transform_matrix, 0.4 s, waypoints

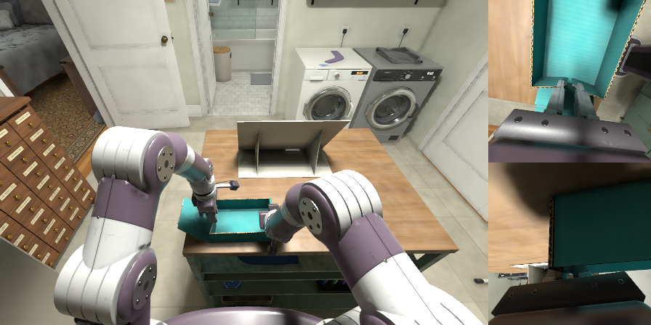R 457 -105 892, 66 -3 -75, -2 100 -6, 15. L 433 99 926, 1 -7 -100, -100 -2 -1, 23. Base. Camera 22 -3 1567, 72 -1 -69, -1 -100 0
right matrix: -0.750 -0.020 0.661 0.457 -0.058 0.998 -0.035 -0.105 -0.659 -0.064 -0.749 0.892; gripper: 0.015
left matrix: 0.023 -1.000 0.011 0.433 -0.997 -0.024 -0.071 0.099 0.071 -0.010 -0.997 0.926; gripper: 0.023
base: 0.000 0.000 0.000

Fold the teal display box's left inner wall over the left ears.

right matrix: -0.739 -0.019 0.674 0.456 -0.069 0.997 -0.047 -0.103 -0.671 -0.081 -0.737 0.875; gripper: 0.010
left matrix: 0.021 -1.000 0.004 0.432 -0.997 -0.022 -0.070 0.100 0.070 -0.003 -0.998 0.921; gripper: 0.024
base: 0.000 0.000 0.001
